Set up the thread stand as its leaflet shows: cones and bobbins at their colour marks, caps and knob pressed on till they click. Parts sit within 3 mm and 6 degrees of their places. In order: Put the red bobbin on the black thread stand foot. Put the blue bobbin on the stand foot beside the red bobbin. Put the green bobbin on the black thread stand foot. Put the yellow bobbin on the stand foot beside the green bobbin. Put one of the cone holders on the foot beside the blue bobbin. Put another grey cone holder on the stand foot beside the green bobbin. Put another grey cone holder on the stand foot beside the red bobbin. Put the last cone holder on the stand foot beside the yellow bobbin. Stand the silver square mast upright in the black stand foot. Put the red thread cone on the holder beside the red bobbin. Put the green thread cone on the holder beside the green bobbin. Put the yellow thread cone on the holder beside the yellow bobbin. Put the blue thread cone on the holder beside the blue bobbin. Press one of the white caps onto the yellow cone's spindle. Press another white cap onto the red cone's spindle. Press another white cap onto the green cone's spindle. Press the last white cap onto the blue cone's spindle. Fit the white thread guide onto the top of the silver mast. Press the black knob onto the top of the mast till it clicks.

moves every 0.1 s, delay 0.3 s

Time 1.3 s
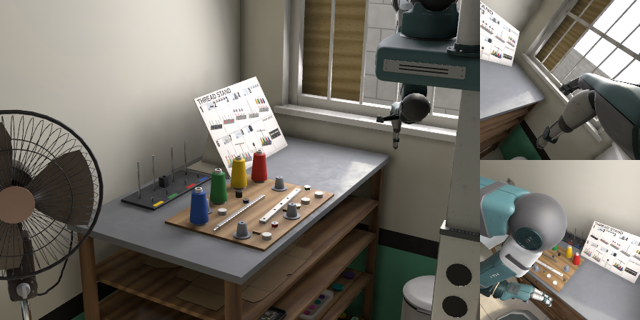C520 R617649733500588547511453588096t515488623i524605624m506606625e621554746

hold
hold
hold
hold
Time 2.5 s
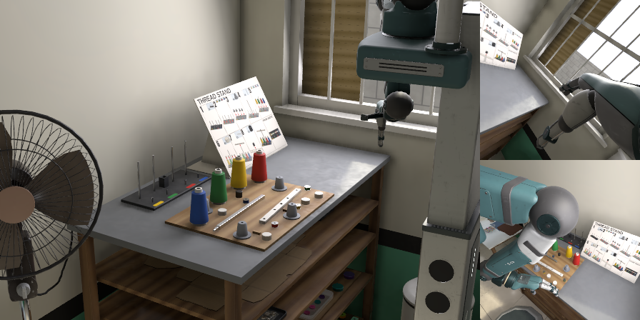C520 R607650738501588547510453588096t515488623i524605624m506606625e613554750

R461510498495483498500t500512500i500489500m500488500
R459510498495482497500t500512500i500489500m500488500
R458510498495482497500t500512500i500489500m500488500
R457510498495482497500t500511500i500488500m500488500
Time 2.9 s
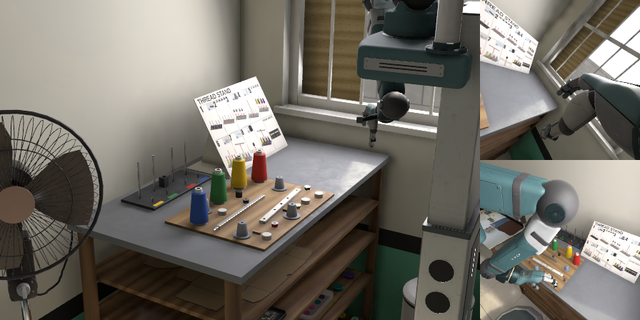C520 R597652737496590543495457590074t515502624i524589626m506593625e600553750

R455511497495482497500t500510500i500488500m500488500
R453511496494483497500t500509500i500494500m500493500
R451512493494483497500t500503500i500496500m500495500
R449512491494483497500t500503500m500497500
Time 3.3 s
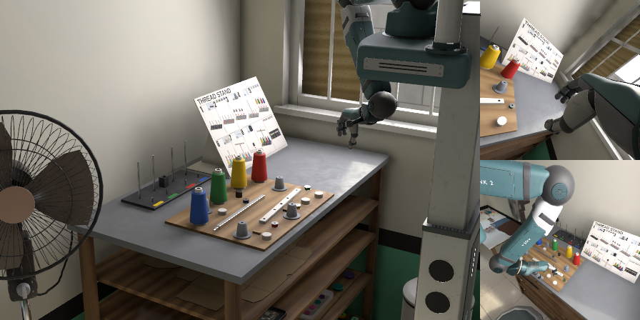C520 R580657736490593534469464588044t515516624i524575626m506577625e580549747

R448513489493484497500t500502499i500497499m500498499
R448512488493484497500t501511497i499495498m500495498
R448512485494485497500t500503500i500499500m500498500
R449513483494486497500t500507499i500498500m500497500
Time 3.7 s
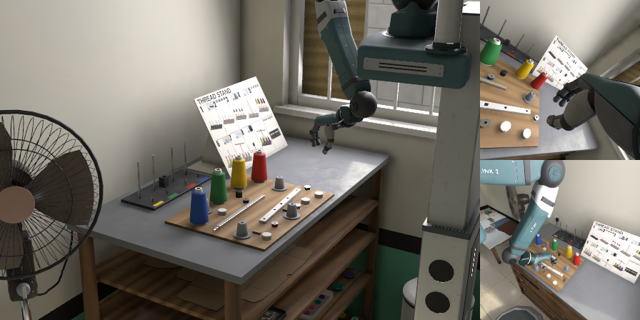C520 R559663733487596523446473580029t515523625i524567626m506569625e560543738

R450513481493488497500t501510498i499495499m500495499
R450512479493489497500t500497501i500503501m500502501
R450512478494489496500t499493502i500505501
R451513478494490496500i501505501
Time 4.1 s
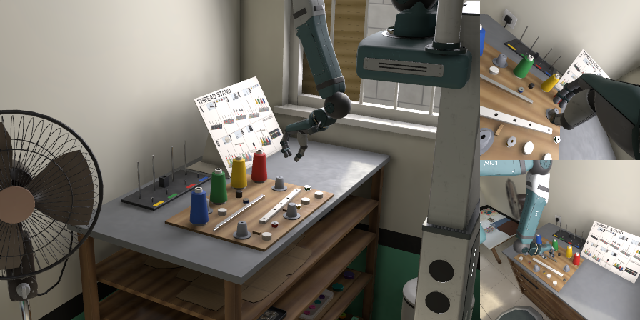C520 R538669727488599512429483568020t516530623i524564625m506565625e545538725

R452514478494492497500
R456514479494494497500
R467514484496496498500
R480513490498498499500
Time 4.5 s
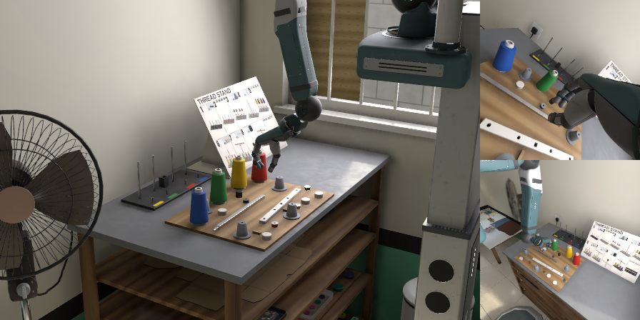C520 R517674718493600501418494557024t515528624i524567626m506567626e534537712

R491508495499499500500
hold
hold
hold
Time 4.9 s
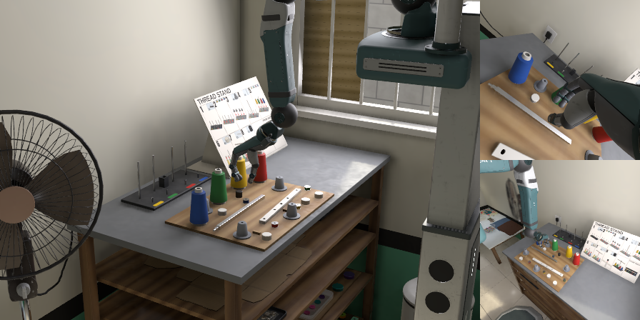C520 R503681712497600495414500552025t515527625i524567626m506567626e530540704

hold
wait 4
R499509500
R498519500
R498530500
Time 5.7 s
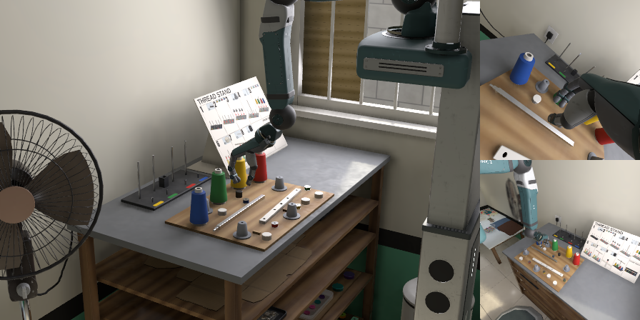C520 R502681711496600494414500551025t515527625i524567626m506567626e529541703

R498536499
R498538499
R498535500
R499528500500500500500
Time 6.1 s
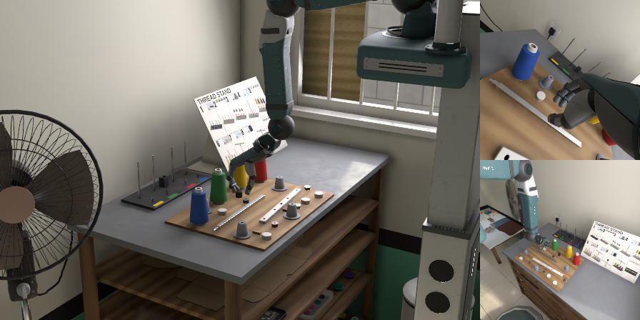C520 R501691711497600494414500551025t515527625i524567626m506567626e530548703

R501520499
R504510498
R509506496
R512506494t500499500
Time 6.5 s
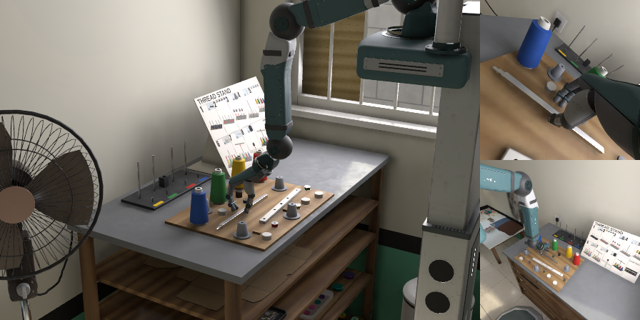C520 R501704711497600494414500551025t515527625i524567626m506566625e532563701

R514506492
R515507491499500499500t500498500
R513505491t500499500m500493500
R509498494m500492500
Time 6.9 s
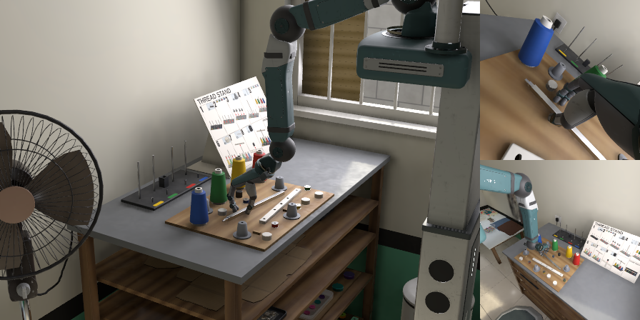C520 R502704710495600495414498551027t515527624i524567626m507572625e532564701

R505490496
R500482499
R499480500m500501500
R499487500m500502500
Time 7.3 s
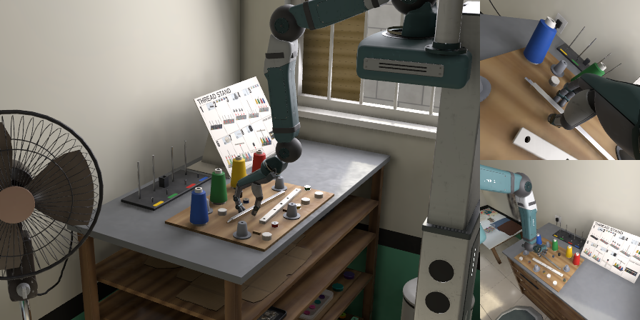C520 R506704708496600494414499551025t515527624i524567626m507566626e532564701

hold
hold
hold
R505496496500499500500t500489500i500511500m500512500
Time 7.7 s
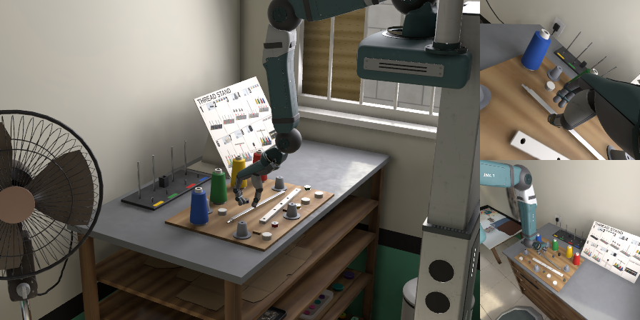C520 R506697708496600494414500551025t515526624i524567626m507566626e531557702

R511493491501498500500t500477500i500523500m500523500
R521495483502496500500t500474500i500526500m500525500
R530499476503494500500m500518499
R534502471503492500500
R535503470503492500500
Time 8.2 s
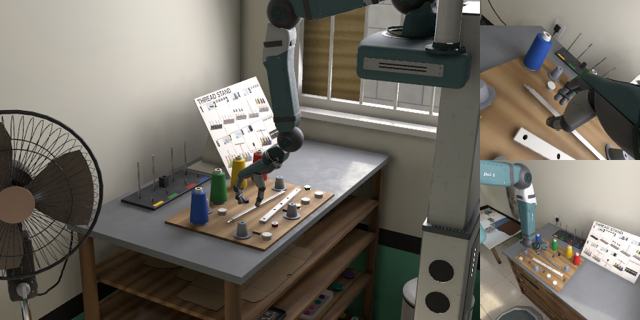C520 R508696706496600494413499550047t515516625i524578626m507578626e530556701

R535505471503492500500
R532508473503492500500
R523509480502493500500
R514509488501496499500
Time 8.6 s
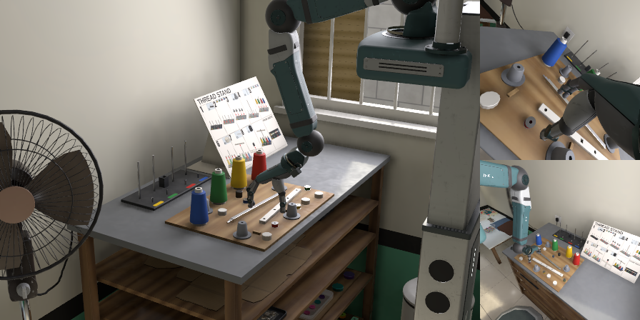C520 R522696695496600498408497540082t515498624i524595626m507596625e529559697

R506506494
hold
hold
hold
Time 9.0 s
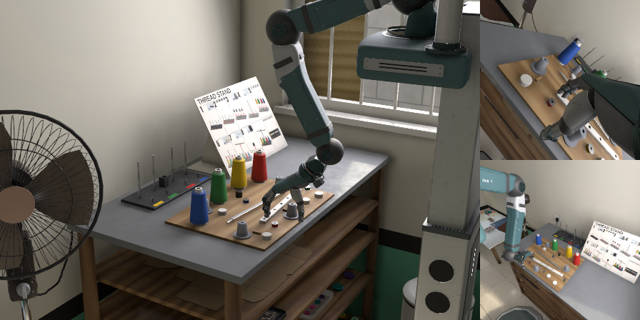C520 R532699687497600501405496531083t515498624i524596626m507596625e529567692

hold
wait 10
R500507500
R500514500
R500517499
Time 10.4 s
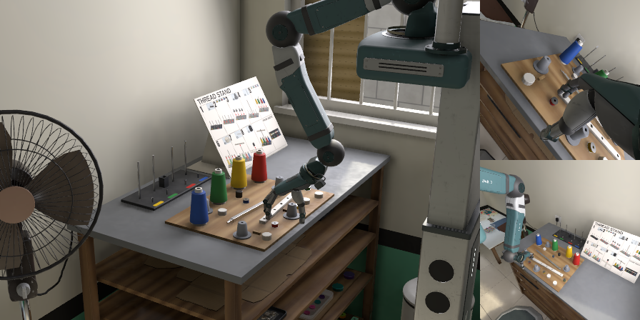C520 R533700686497600501405497531083t515498624i524596626m507596625e529567691

R500515499
R500509499
R500506499500500499500t500506500i500496500m500492501
R500506500t500512500i500489500m500486502
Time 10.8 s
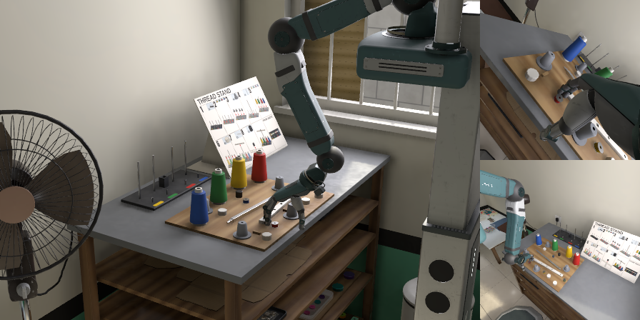C520 R533705686497600501405496531083t515498624i524596626m507596624e531571691

Rt500511500i500489500
R503506498499500497500t500511500i500489500m500487501
R504506498t500503500i499488500m499487501
Rt500503500
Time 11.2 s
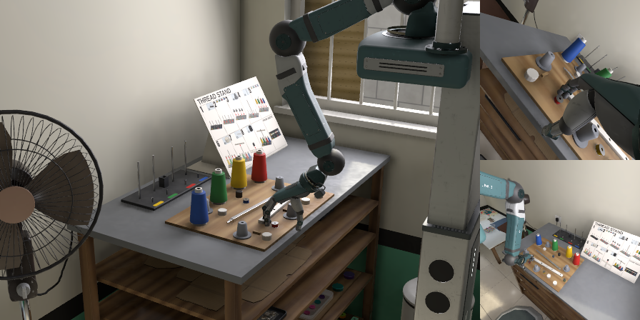C520 R532706686494600502405494530071t515506625i524591625m507592624e531573690

Rt500502500i499495500
Rt500503500i500495500
Rt500503500m500489500
hold
Rm500499500
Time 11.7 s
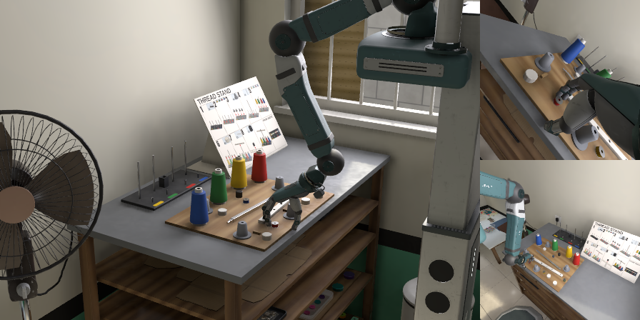C520 R531705686493600502405493530059t515513625i524585626m506590625e531573690

Rt500498500
Rm500499500
Rt500505499i499496500m500496500
Rt502522496i499488499m499488499
Rt503535491i498481498m499481498
Rt503531491i499480498m500481498
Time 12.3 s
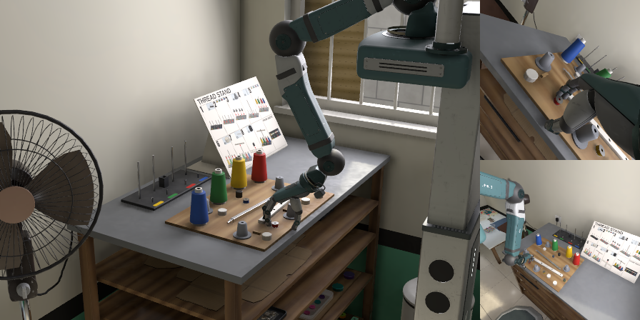C520 R532705686494600502405493531060t515514625i524586625m507592625e531573690

Rt502526491i499479498m500486498
hold
Rt503525490i499478497
Rt503526490i499478497m500498500
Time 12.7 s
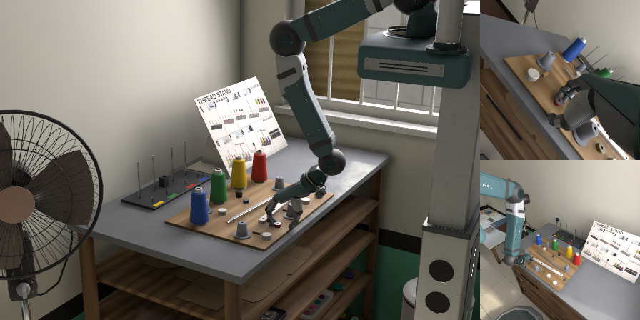C520 R533705686494600501405494531037t516528623i523584625m506575623e531573690

Rt503527489i499478497
hold
hold
Rt503525490
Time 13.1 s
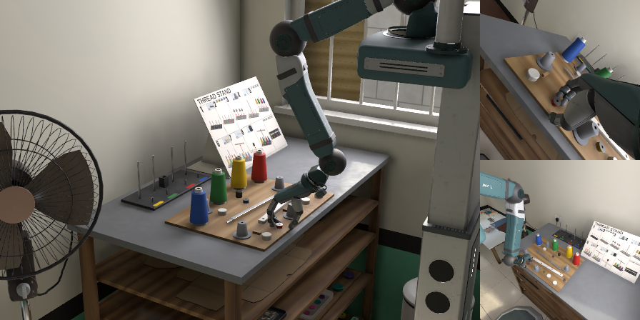C520 R533705686494600501405494531030t516529623i524581625m506569622e531573690

Rt501513496i499489500m500507501
Rt500488502i500504502m500519503
Rt500472502i500512501m500526503
Rt500470501i500516500m500520501
Rt500475499i501520499
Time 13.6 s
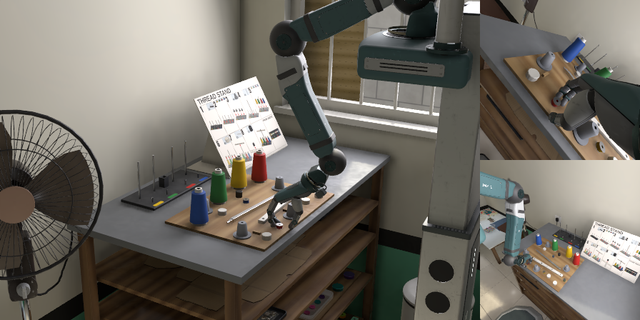C520 R533705686494600501405494531032t516529623i524580625m506572623e531573690

Rt500490499i501522499m500505500
Ri502524498
Ri502525496
Rt500501500i501508498m500501501
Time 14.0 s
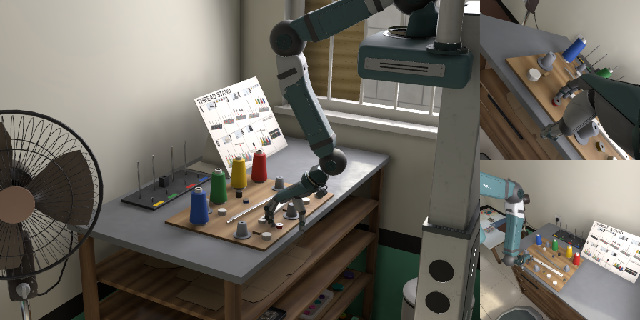C520 R533705685494600501405494531076t515498624i523582625m506595625e531573690

R500504501i500494501
R500497501i499490502m499504502
R500489501
R499483500i500497501
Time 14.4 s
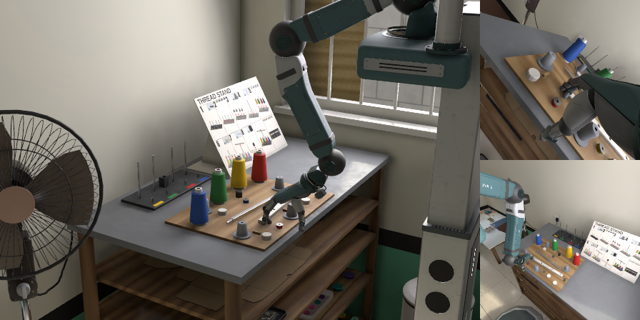C520 R532706686494600502405494530087t515497624i524606623m507594624e531573690

R501482499m500499500
R501489500
hold
hold
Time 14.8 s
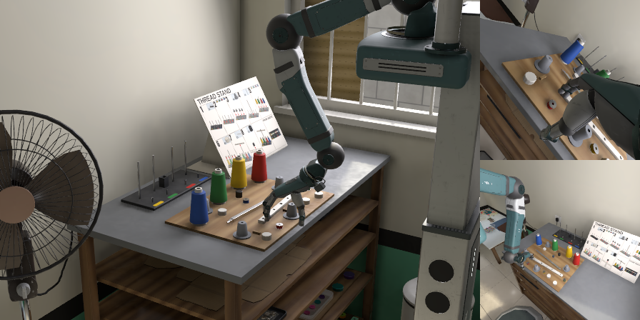C520 R532701686496600501405496530084t515498624i524597625m506597626e530569691

R500500500
hold
hold
hold
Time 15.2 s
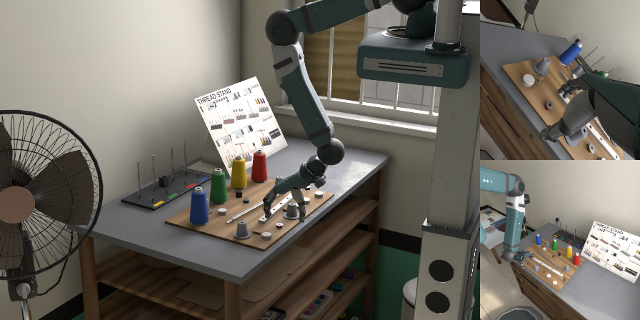C520 R533699686497600501405497530083t515498624i524596625m506596626e529566691

R495496500500499499500t500513500i500488500m500489500
R491493500499499498500
R490500500499499498500t500512500i500489500m500489500
R492509500499499498500t500511500i500489500m500488500
R495509500t500511500i500488500m500488500
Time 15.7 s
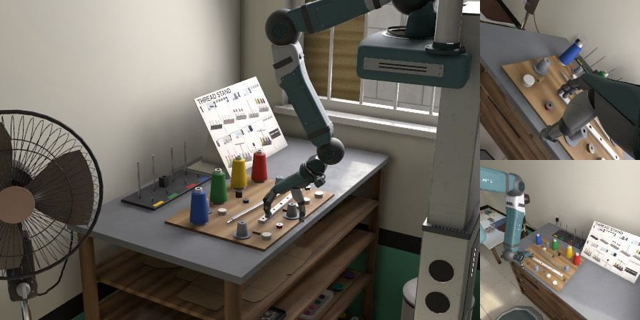C520 R532698686497600501405497530077t515501624i524593626m506593626e529565691

Rt500510500i500488500m500487500
Rt500509500i500494500m500494500
Rt500504500i500494500m500494500
Rt500503500
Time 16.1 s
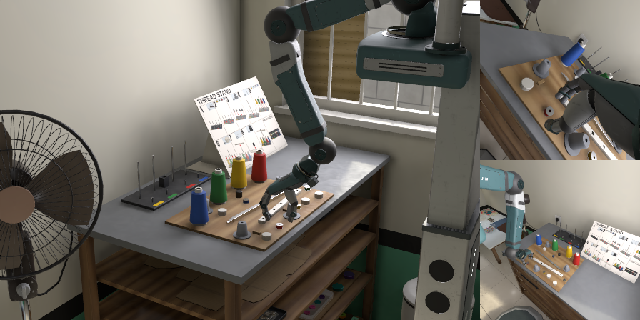C520 R529700686500600500404500529045t515517624i524577626m506577626e528564690

Rt500499500i500498500m500498500
Rt500507499i499496499m500496499
Rt500502500i500499500m500499500
Rt500505499i500497499m500497499
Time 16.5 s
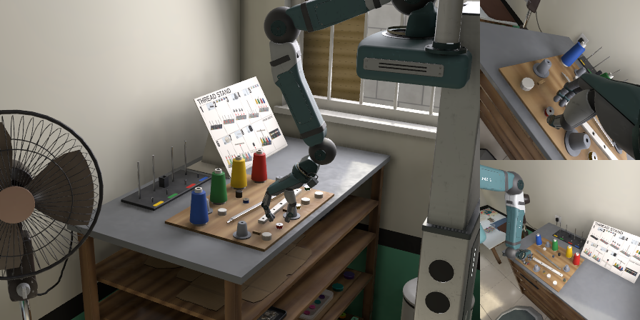C520 R529700686500600500404500529029t515524624i524568626m506568626e528564690

Rt500499500i500501500m500501500
hold
hold
hold
hold
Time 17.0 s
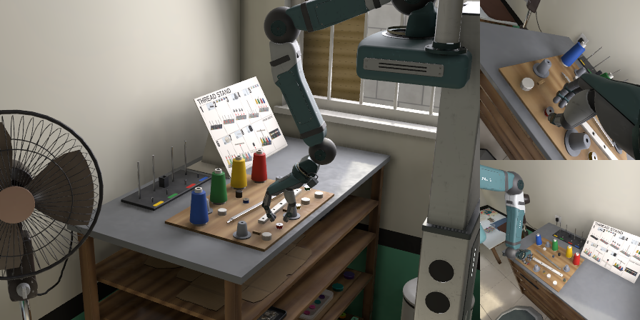C520 R529700686500600500404500529023t515528624i524566625m506566625e528564690

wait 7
R500507500
R500514501
R500516501500500500500
R501514500
R500509500
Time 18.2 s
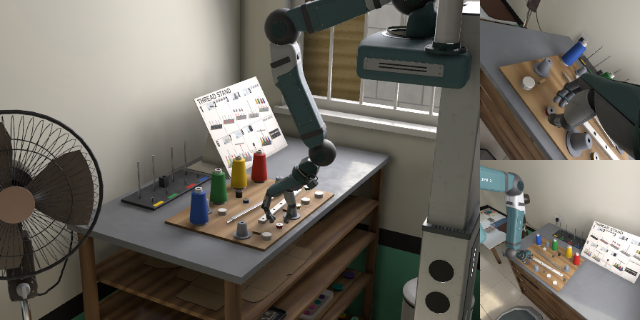C520 R529702686500600500404500529024t515527624i524567625m506567625e528565690

R501508500t500503500i500497500m500496500
Rt500503501
Ri500497500m500496500
Rt500504500i500496500m500496500
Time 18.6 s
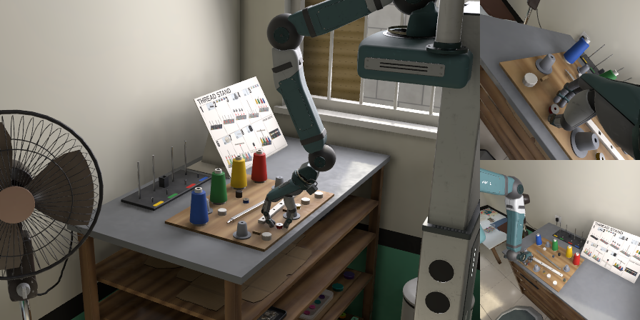C520 R528705686500600500404500529024t515527624i523566625m506567625e529569690

Rt500505500i500495500
hold
Rt500506500
Rt501515496i499493498m500494498
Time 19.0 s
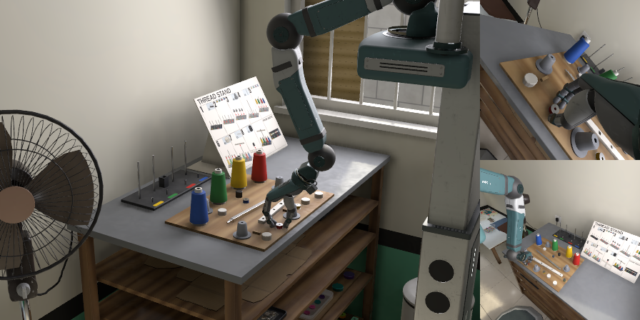C520 R528705686500600500404500529020t515527625i524564626m506561625e529568690

Rt503528490i498486495m500488495
Rt504532487i498484494m499488494
Rt503526490i499489496m499493496
Rt503522492i499490497m500495498
Rt503520493i498492497m500499500
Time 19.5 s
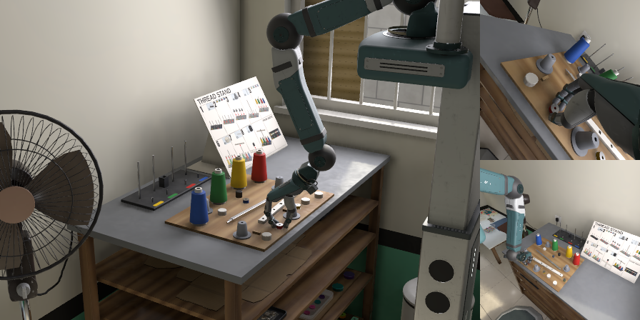C520 R529705685501600499404501529011t514531624i523560625m506555623e529568689

Rt502517495i498493498m500501501
Rt502513496i499495499m500502501
R498506502t502509498i499496500m501503502
R495498505t502508499i499497500m501503502
